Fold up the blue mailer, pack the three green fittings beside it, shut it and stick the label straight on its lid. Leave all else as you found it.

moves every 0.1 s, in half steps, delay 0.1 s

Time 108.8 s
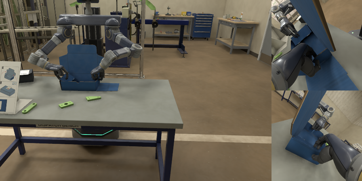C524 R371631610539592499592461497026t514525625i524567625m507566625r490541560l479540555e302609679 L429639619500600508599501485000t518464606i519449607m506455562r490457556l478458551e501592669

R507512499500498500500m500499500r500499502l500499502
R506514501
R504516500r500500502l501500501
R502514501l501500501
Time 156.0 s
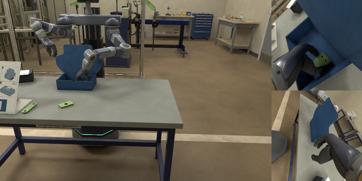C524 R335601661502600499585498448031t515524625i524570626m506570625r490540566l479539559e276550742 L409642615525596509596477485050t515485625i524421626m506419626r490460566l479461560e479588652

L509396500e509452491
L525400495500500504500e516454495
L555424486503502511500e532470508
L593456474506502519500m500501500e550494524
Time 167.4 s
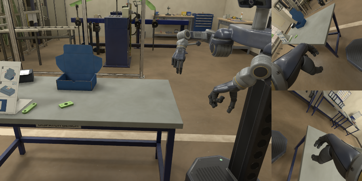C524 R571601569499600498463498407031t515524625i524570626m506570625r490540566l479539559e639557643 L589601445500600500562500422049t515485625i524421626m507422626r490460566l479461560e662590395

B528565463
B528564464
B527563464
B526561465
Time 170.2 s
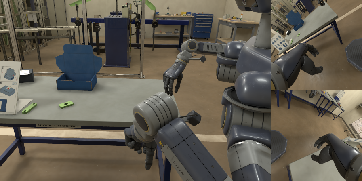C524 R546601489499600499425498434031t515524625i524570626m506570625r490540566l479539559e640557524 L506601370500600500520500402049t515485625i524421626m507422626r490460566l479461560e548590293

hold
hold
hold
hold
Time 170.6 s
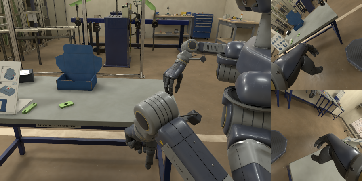C524 R546601489499600499425498434031t515524625i524570626m506570625r490540566l479539559e640557524 L506601370500600500520500402049t515485625i524421626m507422626r490460566l479461560e548590293

hold
B503501498
B510504494
B518508490
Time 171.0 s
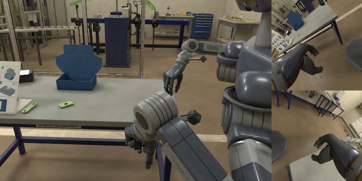C524 R547601489498600499425498434031t515524625i524570626m506570625r490540566l479539559e640557524 L506600371500600500519500402049t515485625i524421626m507422626r490460566l479461560e548590293

B525511486
B532513482
B539516477
B545518474
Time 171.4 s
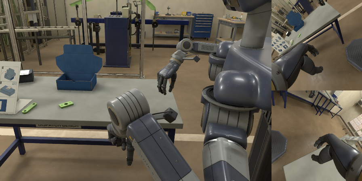C524 R537601491498600499422498438031t515524625i524570626m506570625r490540566l479539559e634557521 L491600374500600500515500401049t515485625i524421626m507422626r490460566l479461560e532590295

B551520471
B555521469
B559523466
B562524464
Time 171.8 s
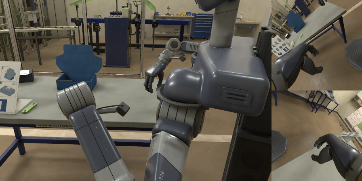C524 R521601495498600499416498445031t515524625i524570626m506570625r490540566l479539559e621557517 L464601383500600500506500400049t515485625i524421626m507422626r490460566l479461560e500590300

B564525463
B565525463
B566526463
B565525463
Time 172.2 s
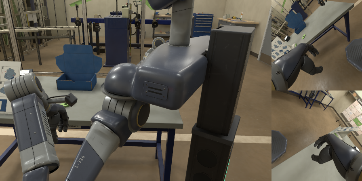C524 R501601503498600499411498455031t515524625i524570626m506570625r490540566l479539559e603557513 L433601398500600500495500400049t515485625i524421626m507422626r490460566l479461560e459590311

B563525463
B561524465
B558522467
B553520470
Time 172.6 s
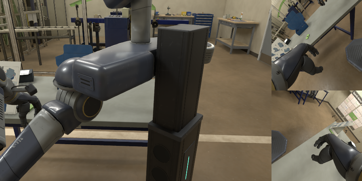C524 R483601512498600499406498465031t515524625i524570626m506570625r490540566l479539559e585557512 L403601416500600500484500401049t515485625i524421626m507422626r490460566l479461560e420590327

B548519472
B542517475
B536515479
B529512484
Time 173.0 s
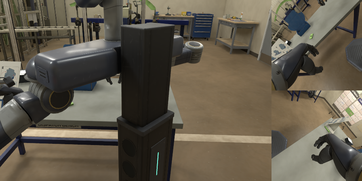C524 R471601521498600499404498473031t515524625i524570626m506570625r490540566l479539559e572557512 L383601431500600500476500403049t515485625i524421626m507422626r490460566l479461560e391590342

B522509487
B515506491
B507503496
hold
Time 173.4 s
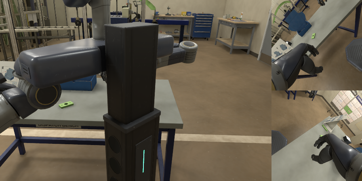C524 R465601525498600499403498476031t515524625i524570626m506570625r490540566l479539559e565557512 L375601438500600500472500404049t515485625i524421626m507422626r490460566l479461560e377590350

hold
Rt500495500i500505500m500505500 L498508538499472502500t500506500i500495500m500494500
Rt500486500i500514500m500513500 L489518580499444502500t500507500i500493500m500493500
Rt500479500i500521500m500521500 L487520597498436504500
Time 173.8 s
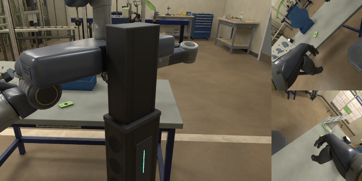C524 R466601524498600500403498476037t515521625i524573626m506573625r490540566l479539559e565557512 L375602443500600499486499401054t515488625i524419626m507419626r490460566l479461560e375589351

R494504503500504500500m500516500 L488520595498434504500
R460520511497520501500 L492518593500434504500
R423538521495538502500e454462562 L492518591500434504500
R404548528493546501500 L489518594503434504500
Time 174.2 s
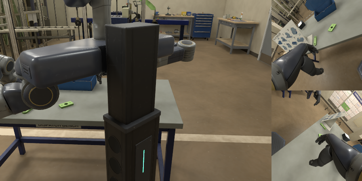C524 R460604526498600498401498486074t515502625i524592626m506591625r490540566l479539559e563556515 L372606464499600496534497406062t515492625i524415626m507415626r490460566l479461560e360580367

R400550531495548502500 L488518595503434504500
R401548529494548503500e407478582 L490518596500434504500e471472661
R405546526494548503500e398500577 L491518595499432506500e491476663
R405548526494548503500e389516572 L492516593499434506500e510488657
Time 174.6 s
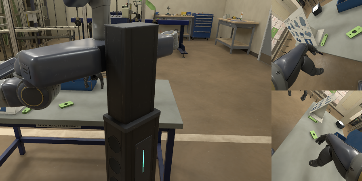C524 R438615533496600493402498521075t515502625i524592626m506592625r490540566l479539559e545547533 L369611484499600495574497433062t515492625i524415626m507415626r490460566l479461560e350573398

R402548527495548504500 L490518592500436504500e526496643
R401548529496548503500 L485522587500440504500e538500629
R401548529495548502500 L483528579500446504500e541504606
R402548527495550502500 L473536567501462503500
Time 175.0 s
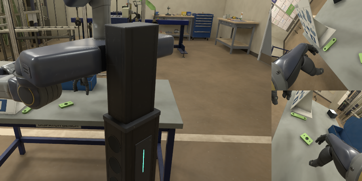C524 R417626539492599490416499553075t515502625i524592626m506592625r490540566l479539559e521554547 L366616504499600493597499474062t515492625i524415626m507415626r490460566l479461560e355572429

R408546524496546503500 L464544555500476500500
R442528512499530502500 L454554544
R480508503 L452556536502498501500
L470534518
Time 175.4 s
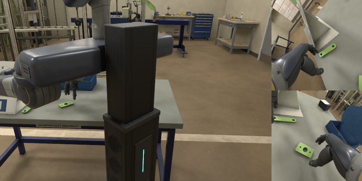C524 R401634544489599489433501574075t515502625i524592626m506592625r490540566l479539559e500566550 L357626516500600492600499490062t515492625i524415626m507415626r490460566l479461560e362575441

L493510505
hold
hold
hold
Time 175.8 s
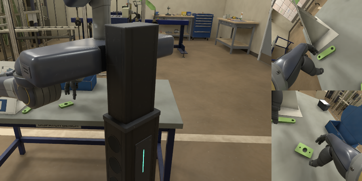C524 R401634544489599490433500574075t515502625i524592626m506592625r490540566l479539559e500566550 L355629518499600493599500490062t515492625i524415626m507415626r490460566l479461560e363577442

hold
R498498499 L499498497
hold
hold
hold
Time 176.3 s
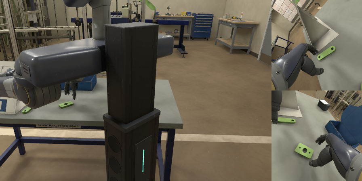C524 R401634544489599490433500574075t515502625i524592626m506592625r490540566l479539559e499566550 L355629518499600493599500490062t515492625i524415626m507415626r490460566l479461560e362577442

R479522475t500503500i500496500m500495500e467514498 L493516512500502500500
R461546454e442532494 L486532527e516504522
R468552463500502500500t500503500i500496500m500495500e454540494 L481538531500502500500
R488542484t500503500i500496500m500495500e478528495 L481534526
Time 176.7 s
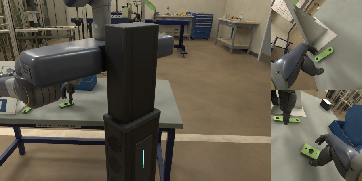C524 R395640538489599490433500574069t515504625i524588626m506587625r490540566l479539559e493569550 L352634522500600493599500489062t515492625i524415626m507415626r490460566l479461560e364578444

R500524496t500503500i500496500m500495500e490514497 L482530517
Rt500503500i500496500m500495500e498506499 L482524513501502503500
Rt500503500i500496500m500495500 L487522507
Rt500504500i500496500m500495500 L493522501
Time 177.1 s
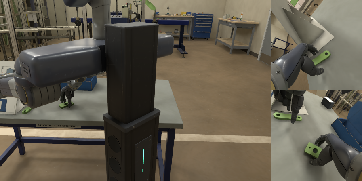C524 R395645537488599490433500575060t515507625i524584626m506581625r490540566l479539559e490573549 L348640526499600493599500488062t515492625i524415626m507415626r490460566l479461560e367580448

Ri500495500m500495500 L496520498
Rt500504500i500495500m500495500 L498518499
Rt500504500i500495500m500495500 L499510497
Rt500504500i500494500m500495500
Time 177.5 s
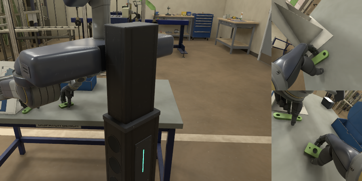C524 R395645537488599490433500575050t515512625i524578626m506575625r490540566l479539559e490573549 L347645527499600493599500488062t515492625i524415626m507415626r490460566l479461560e368582448

Rt500504500i500494500m500495500
Rt500504500i500494500m500495500
Rt500500499i500494500m500500499 Lt500495500i500503500m500504500
Rt500505499i500497499m500498499 L501500498t500494500i500504500m500505500
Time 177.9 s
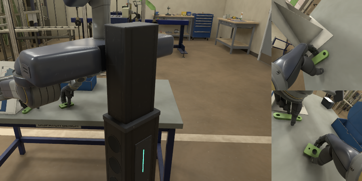C524 R395645537488599490433500575042t515514625i524572626m506571626r490540566l479539559e490573549 L347645526499600493599501488062t515492625i524415626m507415626r490460566l479461560e368582448

Rt501514498i499495498m500494498r500500498l500501498 Lt500494500i500504500m500505500
Rt502522497i499492498m500491498r500500497l500500497 L498498499t500496500i500505500m500506500
Rt502522496i499491498m500491497l501500497 Lt500496500i500505500m500506500
Rt501522496i499489498m499489497r500500497l501500497 L499498497i500505500m500506500
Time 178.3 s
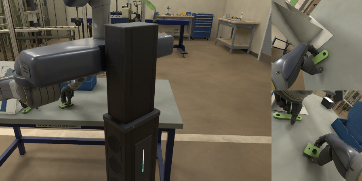C524 R395645537488599490433500575040t515516624i524571625m507571625r490540564l479539557e490573549 L347645527499600493599501488049t515485625i524420626m506422626r490460566l479461560e368582448

Rr500500497 L499498497t500496500i500506500m500506500
Rl500500498 Lt500496500i500506500m500500499
Rr500500497l500500498 L498498499t500496500i500506500
Lt500496500i500506500m500497500
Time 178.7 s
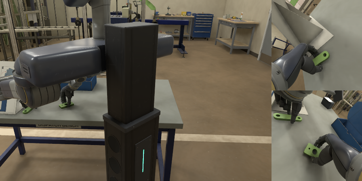C524 R395645537488599490433500575040t515516624i524571626m506570625r491540561l479539554e490573549 L346645526499600493599501488039t515480625i524427626m506426625r490460566l479461560e368582448

Rr500501497l500501498 Lt500495500i500506500
Lt500495500i500506500
Lt500495500
Rt502522496r499501498l500501499 Lt500495499i500504499m500503499
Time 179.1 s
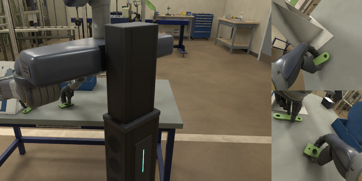C524 R395645537488599490433500575040t515516624i524571626m506570625r491541558l479540552e490573549 L346645527499600493599501488033t515477625i524433626m507424626r490460566l479461560e368582448

Lt501488497i499507498m500507499r500499498l500499498
Lt502481494i498511496m499509497r500500497l501500497
Lt502481494i498512496m499507497r500500497l501500497
Rm500489496r500502499l500501500 Lt503481495i498515496m500507498r500500497l501500497
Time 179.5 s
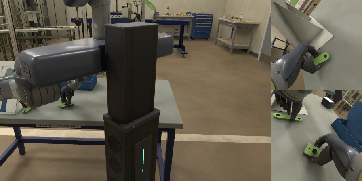C524 R395645537488599490433500575040t515516624i524571626m506570625r490542556l478541551e490573549 L346645527499600493599501488027t515473624i524432626m506430624r490460563l479461557e368582448

Lr500500497
R501494498 L502496496r500500497l500500498
R502474496500498500500 L508486498r500500497l500500498
R509448496500496500500 L514476496
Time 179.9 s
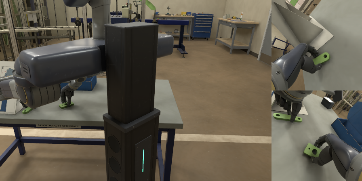C524 R395644537489599490433500574040t515516624i524571626m506570625r490543556l478542551e490573549 L347645527499600493599501488027t515474624i524433626m507431624r490460560l479461555e368582448

R539428491503484499500e544446507 L522466493r500499498l500499498
R567414485504470500500e579430505 L529458493e498494504
R585410484505462498500e602424495 L543444491e495474502
R593412483505460498500e610424481 L556434484r499499499l500499499
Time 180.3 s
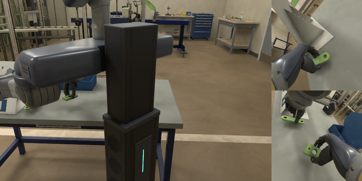C524 R405628536490599491423498563040t515516624i524571626m506570625r490543556l478542551e500562550 L352637526499600493599501488027t515474624i524433626m507431624r491459558l479460552e367581448

R597420479505456498500e621444469 L560428464
R603430477506454497500e626480458 L560426443
R610444477506450497500e634500444 L554428424499506497500m499505499r500499499l500499499
R617456476506446497500 L548434414499514497500e463476446
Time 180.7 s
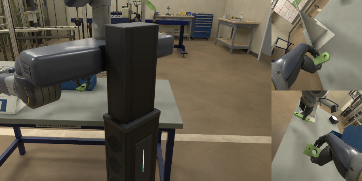C524 R426612532495600493406497535040t515516624i524571626m506570625r490543556l478542551e527551544 L365622517498600494599501487027t515474624i524433626m507431624r490459557l478459552e364574445

R620462475506444497500 L535450408499528497500e457474427
R622464474506444497500 L524464404499544497500e455480406
R622464474505444498500 L515474404499556497500
R612466476505448498500 L508480404500564496500
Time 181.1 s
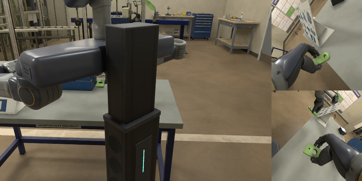C524 R453604528499600498400499495040t515516624i524571626m506570625r490543556l478542551e554557527 L372612498498600495593500462027t515474624i524433626m506431625r490458556l478458551e355569429

R570480483504466497500 L506484404500566496500
R524492493 L506482404502566496500e497512340
R503498499 L507482406500564496500e513516335
L507484406500564496500t504480495r500499499e537526336
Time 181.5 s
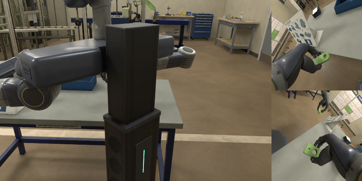C524 R465600525499600501403500475040t515516624i524571626m506570625r490543556l478542551e563565515 L373608477497600496564499423027t515474624i524433626m506431625r490458556l478458551e350571397

L507482406502566496500
L508480404502566496500
L507482406502566496500
L506482408502564496500
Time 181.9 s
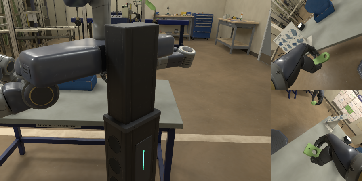C524 R465600525500600500403500475040t515516624i524571626m506570625r490543556l478542551e563564516 L375604457498600498520498402027t515474625i524433626m506431625r490457555l478458551e362578364

L506480408502564496500
L506482412502562496500
L504488446502540496500
L501494480
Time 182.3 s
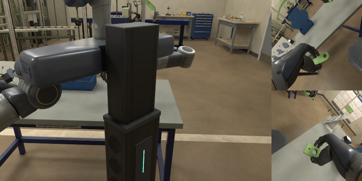C524 R465600525500600500403500475040t515516624i524571626m506570625r490543556l478542551e563564516 L376601439499600501476501403027t515474625i524433626m506431625r490457555l478458551e377588349

hold
L500500500498500499500
L501500498498500499500
hold
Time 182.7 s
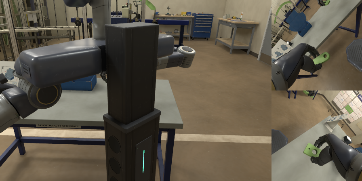C524 R465601525500600500403500475040t515516624i524571626m506570625r490543556l478542551e563564516 L376601438500600501473501404027t515474625i524433626m506431625r490457555l478458551e378589348

hold
R504500497
hold
R503498499
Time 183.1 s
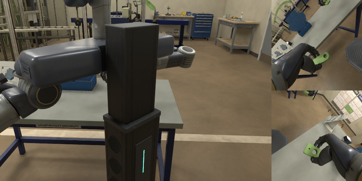C524 R465601525500600500403500475040t515516624i524571626m506570625r490543556l478542551e563564516 L376601438500600500473500404027t515474625i524433626m506431625r490457555l478458551e378588348

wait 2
B499499500
B494497503
B486494507
L506496497 B478490511
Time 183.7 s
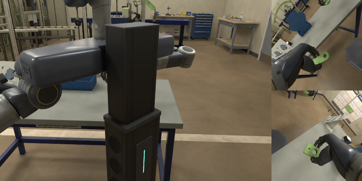C524 R466601525500600500403500475040t515516624i524571626m506570625r490543556l478542551e564564515 L376601437500600500473500404027t515474625i524433626m506431625r490457555l478458551e379588348

Li498516495m500505498 B471486514
B465482517
B459480520
B454477523
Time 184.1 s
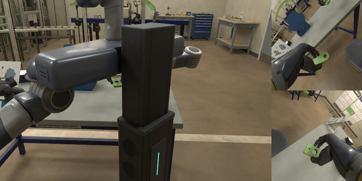C524 R475600520500600500404500471040t515516624i524571626m506570625r490543556l478542551e573564514 L389601428500600500477500403027t515474625i524433626m506431624r490457555l478458551e395588339

B449475526
B445472528
B442471529
B439469530
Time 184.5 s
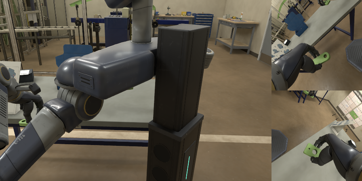C524 R490600512500600500407500464040t515516624i524571626m506570625r490543556l478542551e589564514 L412601414500600500485500401027t515474625i524433626m506431624r490457555l478458551e425588326

R502500501 B437469531
B437468531
B437468531
B438469531
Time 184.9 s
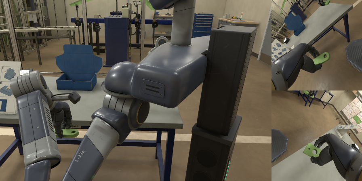C524 R511600503500600500410500455040t515516624i524571626m506570625r490543556l478542551e609564515 L442601399500600500494500400027t515474625i524433626m506431624r490457555l478458551e463588312

B440470530
B443471529
B446473527
B451475525
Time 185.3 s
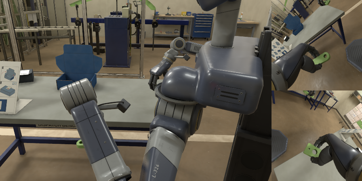C524 R532600497500600500415500447040t515516624i524571626m506570625r490543556l478542551e628564517 L473601387500600500503500400027t515474625i524433626m506431624r490457555l478458551e502588302

B456478522
B461481520
B467484516
B473487513
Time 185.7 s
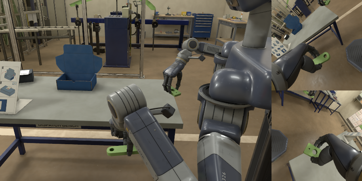C524 R548601494500600500419500442040t515516624i524571626m506570625r490543556l478542551e642564521 L497600380500600500510500401027t515474625i524433626m506431624r490457555l478458551e531588297

B480491510
B488494506
Rt503522496i498489497m500488495
B499498501
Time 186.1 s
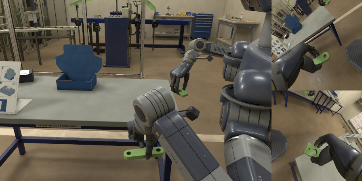C524 R555600492500600500421500439040t515516624i524571626m506570625r490543556l478542551e648564522 L508600377500600500513500401027t515474625i524433626m506431624r490457555l478458551e544588296

B499496503
B498492505
B496488506
Rt500522496i499490498m499490497 B495485508
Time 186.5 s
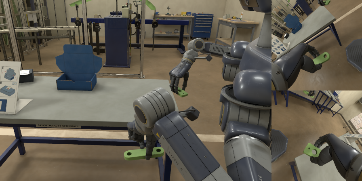C524 R555601493500600500421500438039t517515625i523570625m507569624r490543556l478542551e649564524 L508601377500600500514500401027t515474625i524433626m506431624r490457555l478458551e547588297

B494481510
B494478512
B493475514
B492472515
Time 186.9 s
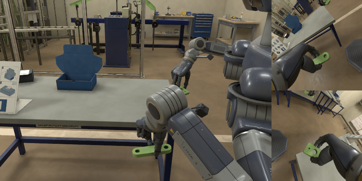C524 R558600498500600500423500436040t516515624i524571625m506570625r490543556l478542551e650564532 L515601381500600500517500401027t515474625i524433626m506431624r490457555l478458551e555588301

B491469517
B490466519
B489462520
B488459522
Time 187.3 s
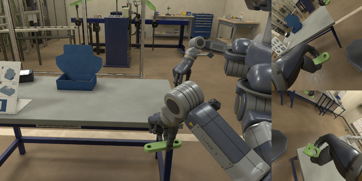C524 R562600507500600500426500432040t516515624i524571625m506570625r490543556l478542551e652564545 L525601387500600500522500402027t515474625i524433626m506431624r490457555l478458551e569588310

B487457524
B487454525
B487451526
Rt499522496m500489496 B486449528
